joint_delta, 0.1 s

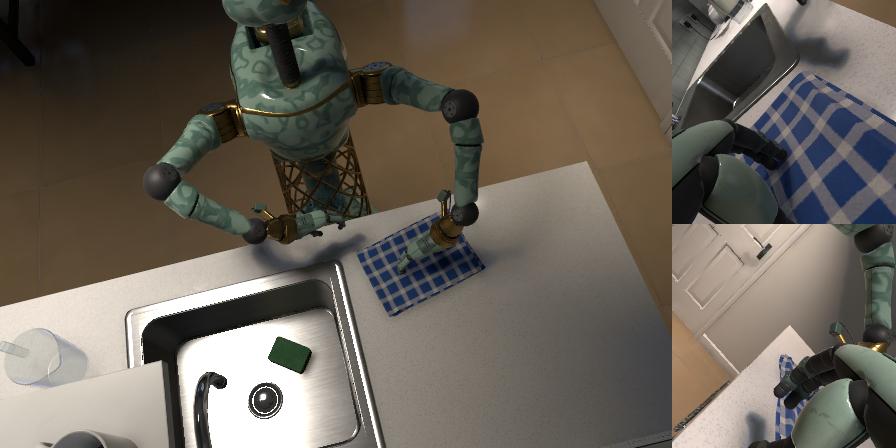R joints 124 31 37 116 26 -25 -118, 316 -1 975, -3 34 -94, -8 93 35, 39, tips 12 13 104, 18 65 105, 4 65 105. L joints 123 36 19 85 4 -41 -98, 426 184 924, 0 -1 -100, -24 97 -1, 76, tips 12 5 105, 18 -84 106, 4 -84 105. Torso joints 706. Camera 874 36 2182, -42 -1 -91, 21 97 -11

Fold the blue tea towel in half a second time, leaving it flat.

R501500500500500500500501t500500500i500500500m500500500 L539517470576516593545499t501499499i500500499m500500500
